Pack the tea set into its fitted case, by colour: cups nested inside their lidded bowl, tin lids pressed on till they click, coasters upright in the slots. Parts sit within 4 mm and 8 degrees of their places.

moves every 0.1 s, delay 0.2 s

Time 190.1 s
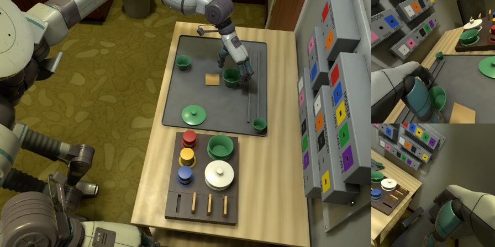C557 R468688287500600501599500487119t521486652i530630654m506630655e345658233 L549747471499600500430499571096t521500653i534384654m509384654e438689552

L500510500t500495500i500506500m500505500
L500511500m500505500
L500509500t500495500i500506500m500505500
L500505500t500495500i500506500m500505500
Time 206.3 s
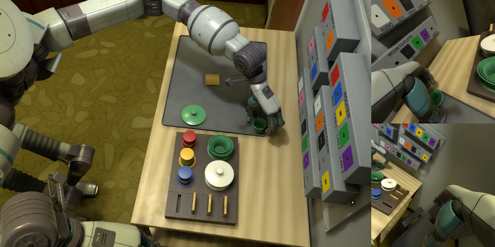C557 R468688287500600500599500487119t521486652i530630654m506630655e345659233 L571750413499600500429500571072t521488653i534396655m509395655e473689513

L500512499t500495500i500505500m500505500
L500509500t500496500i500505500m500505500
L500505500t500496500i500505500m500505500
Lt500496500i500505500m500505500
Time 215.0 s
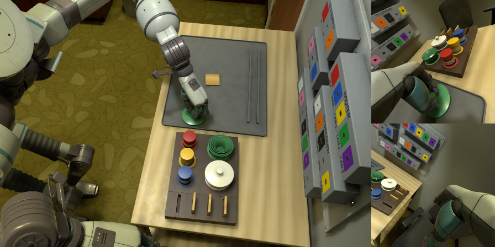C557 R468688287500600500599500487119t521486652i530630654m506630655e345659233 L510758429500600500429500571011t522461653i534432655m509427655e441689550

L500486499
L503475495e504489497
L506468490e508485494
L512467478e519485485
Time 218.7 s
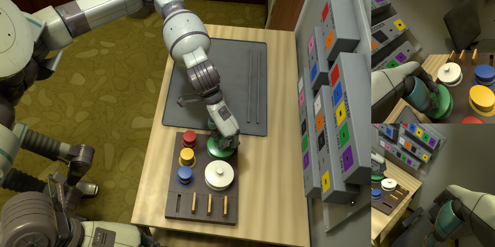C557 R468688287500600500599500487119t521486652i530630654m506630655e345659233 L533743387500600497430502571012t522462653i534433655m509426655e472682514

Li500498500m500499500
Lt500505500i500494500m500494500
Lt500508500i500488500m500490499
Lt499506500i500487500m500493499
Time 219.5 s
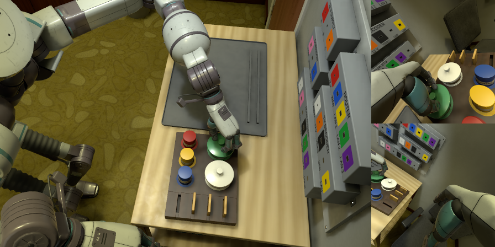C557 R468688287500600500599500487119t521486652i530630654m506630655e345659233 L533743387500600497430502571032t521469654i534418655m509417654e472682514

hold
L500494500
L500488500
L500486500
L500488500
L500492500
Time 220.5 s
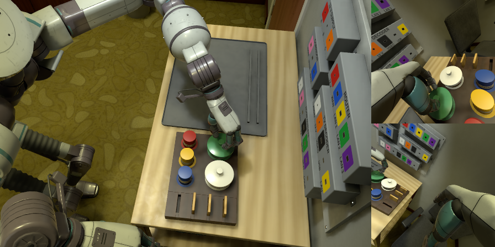C557 R468688287500600500599500487119t521486652i530630654m506630655e345659233 L532737387500600497430502571029t522467654i534417655m509417654e472679514

Lt499505501i499493502m500505497
Lt499519502i496478503m498519483
Lt499535501i492464501m498526463
Lt500540498i493463497m500522450
Lt501530496i493474495m501510458
Li495488496m501503479
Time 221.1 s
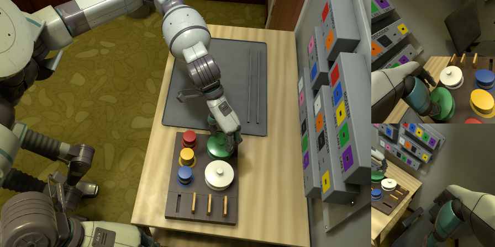C557 R468688287500600500599500487119t521486652i530630654m506630655e345659233 L532737387500600497430502571040t521477655i532403658m508430644e472679514

Li496496498m501502492
Lm500500496
hold
Lm500499498
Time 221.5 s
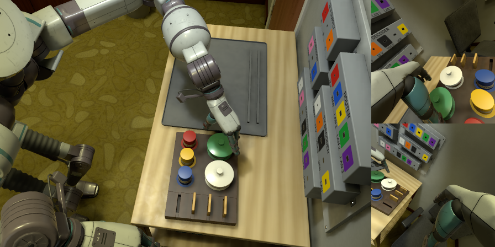C557 R468688287500600500599500487119t521486652i530630654m506630655e345659233 L532737387500600497430502571083t522513652i523372654m508446596e472679514

L500500502t500493502i500502501
L500501509498498501500t500489502i500505501e494499510
L500503519496496502500t500487501i500509500
L500505532493493503500t499488500i499510500
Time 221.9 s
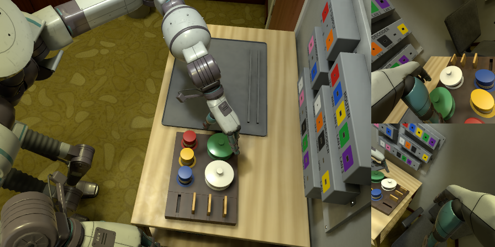C557 R468688287500600500599500487119t521486652i530630654m506630655e345659233 L532737387500600497430502571082t522513652i522374654m508446593e472679514

L500507542491491504500t499491499i499510499
L499509549489490505500t500491500i500510500e467514542
L499510552488489506500t500490500i500511500e463513542
L499510553489489506500t500489500i500511500e461513540
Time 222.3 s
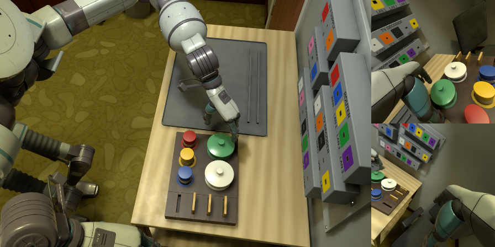C557 R468688287500600501599500487119t521486652i530630654m506630655e345659233 L532739397497599490424505565063t521498653i522385655m508446593e464683527

L499511553489489505500t500489500i500511500e459512538
L499510552489489505500t500490500i500505500
L499510552489489506500t500498500i500505500
L499510552488489506500t500498500i500503500
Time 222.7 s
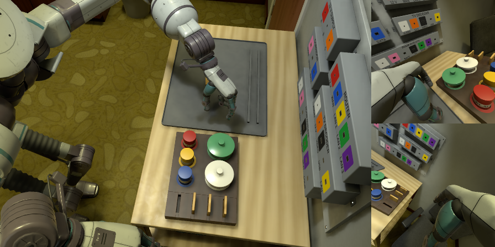C557 R468688287500600501599500487119t521486652i530630654m506630655e345659233 L532743422493595470413509549042t521485653i521400654m508446593e447689545

L499512553488489506500t500501500i500502500e459506525
L499512553489489505500t500495500i500505500m500500498e460503522
L499511552489489505500t500498500i500501500m500500499e462503519
L498512552489489506500t500497500i500503500
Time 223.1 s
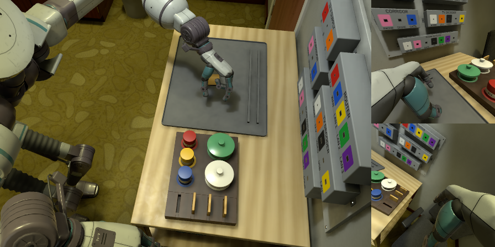C557 R468688287500600501599500487119t521486652i530630654m506630655e345659233 L531747441491589454406508534036t521481653i522404655m508446593e429693558

L499512551489489506500t500501500i500499500m500500501
L499513548490490505500t500501500
L498513541491492504500
L499512527494494503500
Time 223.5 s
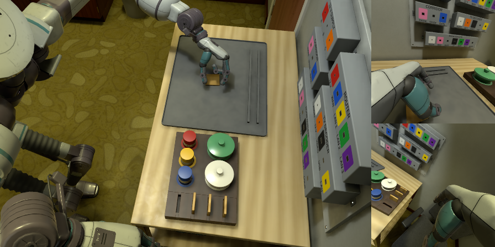C557 R468688287500600501599500487119t521486652i530630654m506630655e345659233 L531752464493579439401504517032t521478653i522407655m508446592e413695565

L500512514497497501500
L500507504t500499500
hold
hold
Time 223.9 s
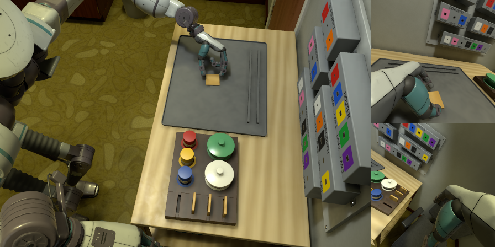C557 R468688288500600501599500487119t521486652i530630654m506630655e345659233 L531757479496570429400500505033t521479653i522406655m509446593e406696568

L500500500
hold
L501502500
L502504501
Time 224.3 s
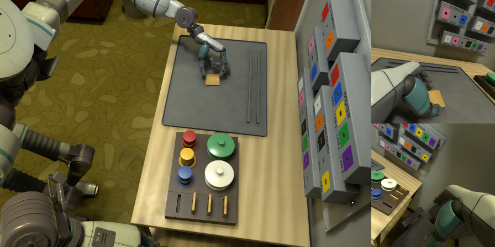C557 R468688287500600500599500487119t521486652i530630654m506630655e345659233 L531758479496571429400500505032t521479653i522406655m509446593e406696568

L502506501
L501507500
L500506500
L500504500
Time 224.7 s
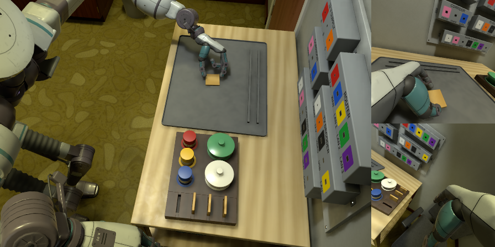C557 R468688287500600500599500487119t521486652i530630654m506630655e345659233 L531760479496571429400500506032t521479653i522406655m509446593e407696567

hold
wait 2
Li500504500
Li500505500
hold
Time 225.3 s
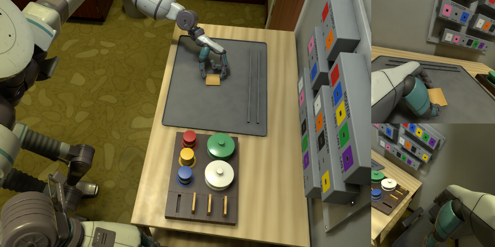C557 R468688287500600500599500487119t521486652i530630654m506630655e345659233 L531761479496571429400500505032t521479653i522406655m508446593e407697567

Lt500495499
Lt501493499i501504499m500500498
Lt501492499i501505499m500500497
Li500505499m500500496
Lt499494500i500505500m500500496
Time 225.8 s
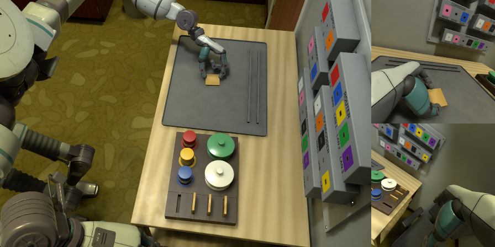C557 R468688287500600500599500487119t521486652i530630654m506630655e345659233 L531761479496571429400500505028t522476653i522409655m509446592e407697567

Lt499495500i500505500
Lt499495499i500506499m500500497
Lt499494499i501506499m500500497
Lt499493499i501507499
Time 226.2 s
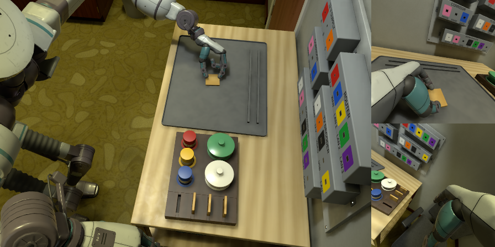C557 R468688287500600500599500487119t521486652i530630654m506630655e345659233 L531761479496571429400500505021t523471653i522413654m509446587e407697567

Lt499492498i501508498m500500498
Lt499491498i501509498m500499498
Lt499490498i501510498m500499498
Lt500489498m500499498
Lt500488497i502512497m500500498
Lt500487497m500500498
Lt500486497i502514497m500500498
L500497500
L501491499
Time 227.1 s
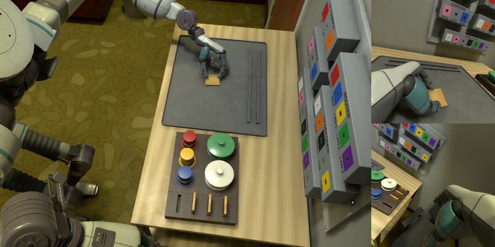C557 R468688287500600500599500487119t521486652i530630654m506630655e345659233 L531761479496571429400500505021t523471653i523414654m509445581e407697567

L511487497t500488497i501512497m500500498
L526488495501501500500t500494499i500506499e523500492
L540492492501503501500t500496499i500504499e539502485
L550494490500503500500e544505481
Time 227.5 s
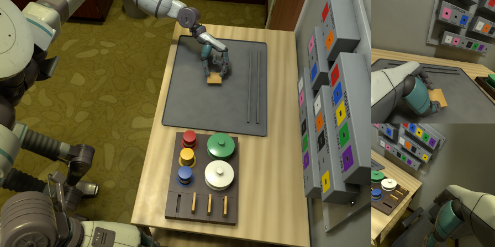C557 R468688288500600500599500487119t521486652i530630654m506630655e345659233 L535757479496571429400501506021t522471653i522414654m509445579e408696567

L553497488500503500500e549508476
L553498489500503500500t500494499i501506499e548509473
L551498490500502499500t500492498i501508498e545509472
L546501490500502499500t500490498i501510498
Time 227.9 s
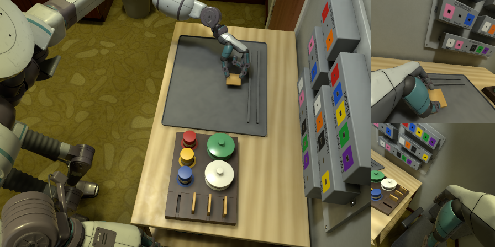C557 R468688288500600500599500487119t521486652i530630654m506630655e345659233 L556755474492571430401499511021t522471653i522414654m509445578e427698558

L534505492t501488498i502512498
L520510496t501486497i502514497
L508509500t501485497
Lt501488498i501512497
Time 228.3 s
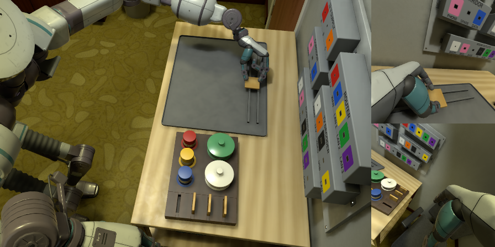C557 R468688287500600500599500487119t521486652i530630654m506630655e345659233 L573756470489570430401500514021t522471653i523414654m509445578e444703546

Lt501494499i501506499m500499500
L500500500t500496499i500504499
hold
hold
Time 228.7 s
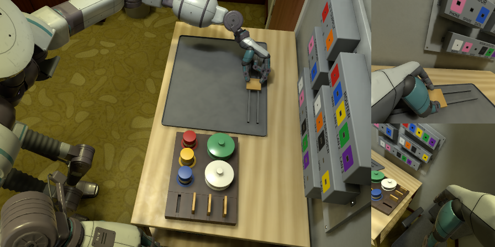C557 R468688288500600500599500487119t521486652i530630654m506630655e345659233 L574758470490570430401500514021t522471653i523414654m509444578e446704545

hold
Lt500501500i500498500m500501504
Lt500510501i499489501m500500507
Lt500516501i499484501m500503511
Li499486500m500500508
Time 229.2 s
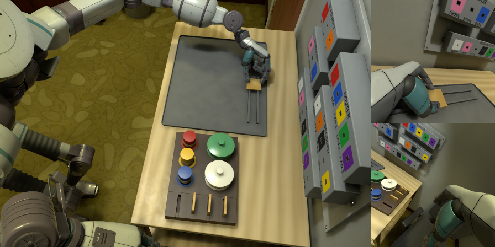C557 R468688288500600500599500487119t521486652i530630654m506630655e345659233 L574758470490570430401500514022t521471653i522414654m509444579e446704545

Lm500500507
Lm500500504
Li500499500
hold
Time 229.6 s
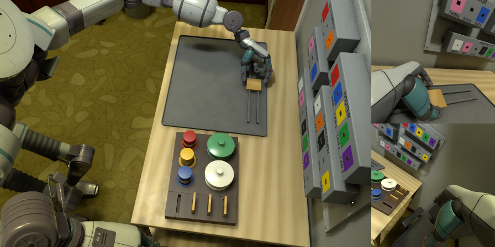C557 R468688287500600500599500487119t521486652i530630654m506630655e345659233 L574758470490570430401500513045t521486654i521398655m509445591e446704545

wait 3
L499502500500502500500
L499504500t500495500i500504500m500500499
L499506500501501500500t500499500i500501500m500499500
L500507500t500495500i501505500m500500499
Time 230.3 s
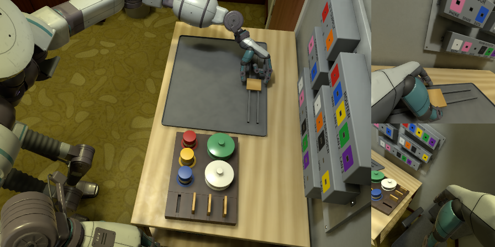C557 R468688287500600500599500487119t521486652i530630654m506630655e345659233 L574758470490570430401500515045t521487654i521397655m509446593e446705545

L500506500t500502500i500499500m500500501
L500504500
hold
hold
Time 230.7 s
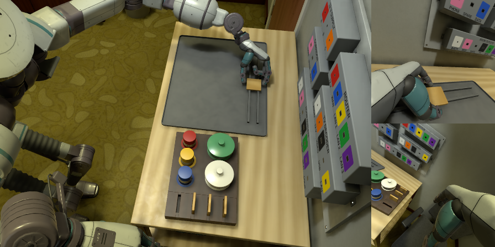C557 R468688287500600500599500487119t521486652i530630654m506630655e345659233 L574761470489571430401500515040t522484654i522400655m509446592e446706544

hold
Lt500499500i500502500
Lt500495500i500505500
hold
Li500505500
Lt500496500i500505500
Lt500496500i501505500
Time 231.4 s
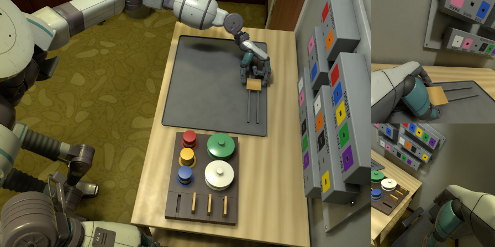C557 R468688287500600500599500487119t521486652i530630654m506630655e345659233 L574761470489571430401500515039t522483654i521402655m509446593e446706544

Lm500500499
Lt501489499i502510499m500500497
Lt501482497i502517497m500501496
Lt501481497i502518497m500500496
Lt501480496i502520496m500500496
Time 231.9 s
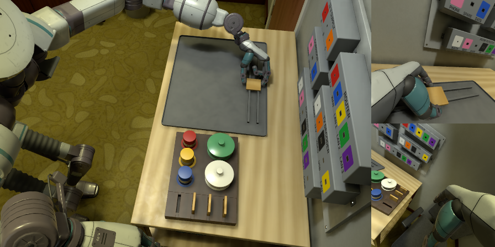C557 R468688287500600500599500487119t521486652i530630654m506630655e345659233 L574761470489571431401500515036t521481654i522405655m509446592e446706544

Lm500500496
Lm500500496
Lt502480497m500500496
hold
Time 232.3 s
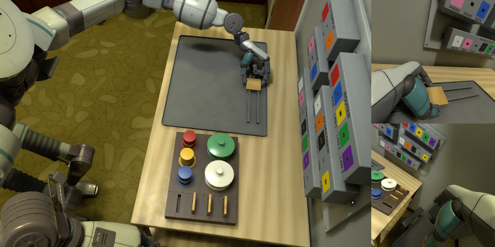C557 R468688287500600500599500487119t521486652i530630654m506630655e345659233 L574761470489571431401500515034t521480653i522406654m509446586e446706544

L500499500m500500496
L500493500
L499485500500501499500
L498474498501503498500m500499498e500487502
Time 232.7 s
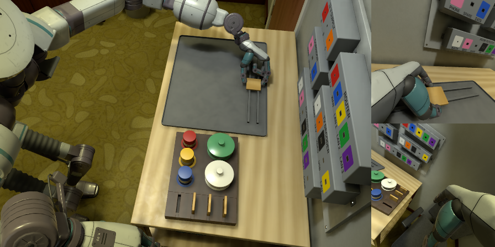C557 R468688287500600500599500487119t521486652i530630654m506630655e345659233 L574761470489571431401500515034t522480653i522406654m509446582e446706544

L497464494503505497500e500482502
L493456485505508495500e502481501
L488456476507511494500e502482500
L483460468507513492500e501484500
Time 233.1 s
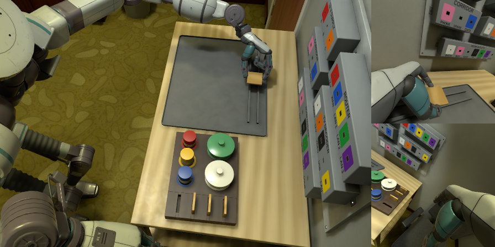C557 R468688288500600500599500487119t521486652i530630654m506630655e345659233 L573750469489573432402503519034t522480653i521406654m509445579e446701545

L479468461507513492500e502485499
L476477456507513493500e504487497
L474483453507513493500e505490496
L473490451507513492500e506492495
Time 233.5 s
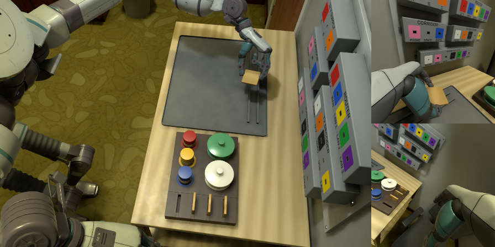C557 R468688288500600500599500487119t521486652i530630654m506630655e345659233 L564732454486582444409511539034t522480653i521406654m509445579e447694545

L473494451507513492500e508493493
L473497451507512493500e511493490
L473499451507512493500e513494488
L472499450507513492500e515494486
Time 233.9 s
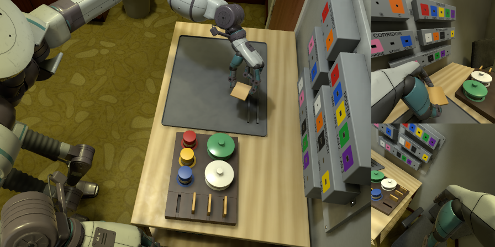C557 R468688287500600500599500487119t521486652i530630654m506630655e345659233 L553729433487589457420516558034t522480653i521406654m509445579e450690543

L472499451507513492500e516492484
L472500451507513493500e517491482
L473499451507513493500e518490480
L472500451507512493500e519490478
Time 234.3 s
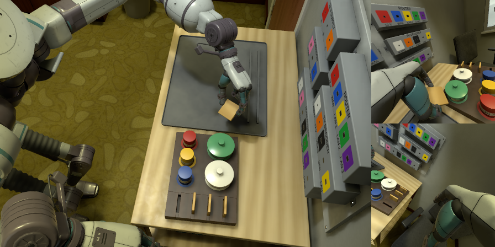C557 R468688287500600500599500487119t521486652i530630654m506630655e345659233 L540729412491595469434518573034t522480653i521406654m509445579e456686537

L472500451507512492500e520490475
L472500451507513492500e522488470
L472499451507513492500e522486467
L472500451507512493500e522488465
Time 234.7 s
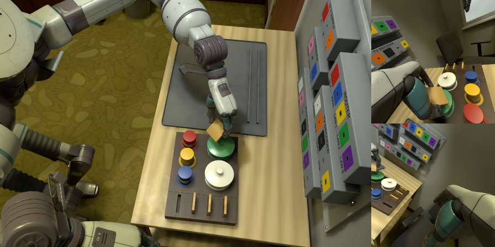C557 R468688287500600500599501487119t521486652i530630654m506630655e345659233 L528729391498598481452516586034t522480653i522406654m509445579e464682526

L472500451507512493500e521486463
L471501451507513492500e520486461
L471498451507513492500e519485458
L471502452507512493500e518485454
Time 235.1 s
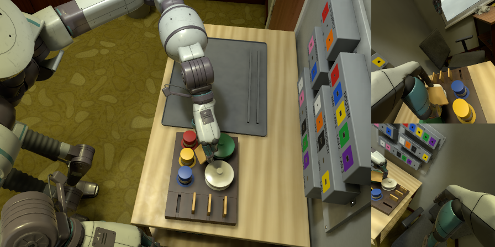C557 R468688287500600500599501487119t521486652i530630654m506630655e345659233 L516729370507599492471510595034t522480653i522406654m509445579e474676511

L473501452507512492500
L474507455507512492500
L476516459506512493500e512495454
L482526470505511493500e509501462
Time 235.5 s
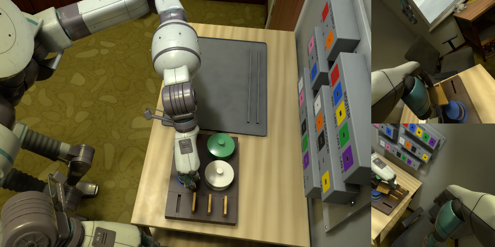C557 R468688287499600500599501487119t521486652i530630654m506630655e345658233 L504729349518598501490501599034t522480653i522406654m509445579e481669490

L488532481505509494500e507507472
L493530491503506497500e505512485
L497522497e503511493
L500511501
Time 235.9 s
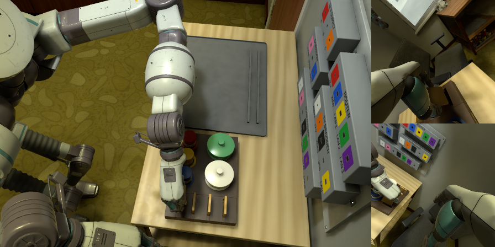C557 R468688287500600500599501487119t521486652i530630654m506630655e345659233 L498739338527596505503494600034t522480653i522406654m509445579e486669473

L500503501
L500499500500500499500
hold
hold
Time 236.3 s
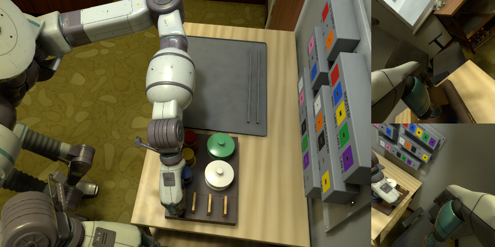C557 R468688288500600500599500487119t521486652i530630654m506630655e345659233 L497745337528596505506493600034t522480653i522406654m509445579e486672472

L501502500
L501504500500501500500
L501505500
L502504500
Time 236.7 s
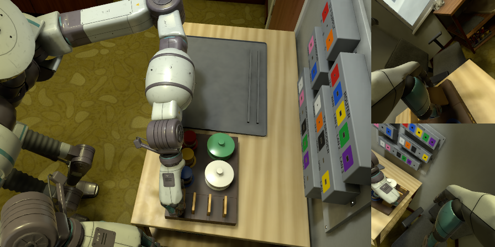C557 R468688287500600500599500487119t521486652i530630654m506630655e345659233 L497746337529596505506493600034t522480653i522406654m509445579e486672472

L503503500
L503503499500500499500
L502503499499500497500
L501502499499500494500
